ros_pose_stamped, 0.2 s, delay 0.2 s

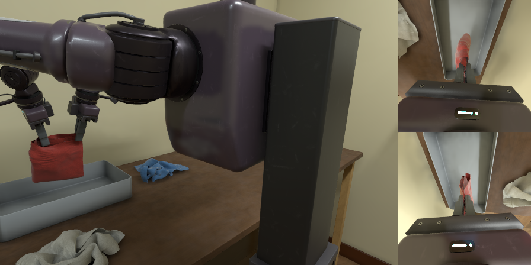R 574 125 1043, 25 18 -95, -97 8 -24, 4. L 583 222 1046, 21 -23 -95, 97 -8 23, 4. Base. Camera -265 454 1271, 66 -71 -25, -73 -68 2
right_pose: {position: {x: 0.5740, y: 0.1255, z: 1.0434}, orientation: {x: -0.679, y: 0.717, z: -0.019, w: 0.155}}
right_gripper: {position: 0.0039}
left_pose: {position: {x: 0.5828, y: 0.2222, z: 1.0462}, orientation: {x: 0.735, y: 0.660, z: 0.002, w: 0.157}}
left_gripper: {position: 0.0036}
base: {forward: 0.0000, left: 0.0000, turn_left: 0.000}

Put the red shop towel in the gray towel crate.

right_pose: {position: {x: 0.5736, y: 0.1253, z: 1.0439}, orientation: {x: -0.679, y: 0.718, z: -0.019, w: 0.154}}
right_gripper: {position: 0.0000}
left_pose: {position: {x: 0.5821, y: 0.2219, z: 1.0466}, orientation: {x: 0.735, y: 0.660, z: 0.002, w: 0.157}}
left_gripper: {position: 0.0004}
base: {forward: 0.0562, left: 0.0374, turn_left: 0.020}
